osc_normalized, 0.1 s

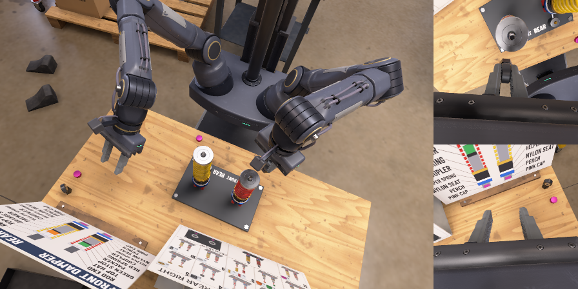R 628 -216 227, 57 -17 -80, -28 -96 0, 42. L 476 167 277, -1 0 -100, -50 -87 1, 13. Base. Camera 799 99 916, -45 -11 -89, -39 92 8

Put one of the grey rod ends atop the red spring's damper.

[0.056, -0.110, -0.092, -0.012, -0.041, -0.067, 0.23, 0.072, -0.057, 0.002, 0.005, 0.001, 0.043, 0.88, 0.000, 0.000, 0.000]
